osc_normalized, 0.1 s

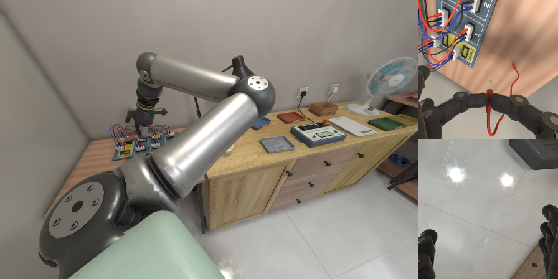R 323 -411 -6, 0 0 -100, 0 100 0, 126, tips 0 -75 145, 23 74 147, 0 74 147, -23 74 147. L 242 615 207, -27 42 -87, -20 -91 -38, 1, tips 0 11 129, 23 -78 145, 0 -8 131, -23 -78 145. Base. Head 45 38. Camera 114 60 552, 55 56 -62, 71 -71 0

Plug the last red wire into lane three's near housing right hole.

[0.000, 0.000, 0.000, 0.000, 0.000, 0.000, -1.00, 0.000, 0.000, 0.000, 0.000, 0.000, 0.000, 0.000, 0.000, 0.000, 0.000, 0.000, 0.000, 0.108, -0.049, -0.067, 0.003, 0.121, -0.222, 1.00, 0.000, 0.000, 0.000, 0.000, 0.000, 0.000, 0.000, 0.000, 0.000, 0.000, 0.000, 0.000, 0.000, 0.000, 0.000, 0.000, 0.000]
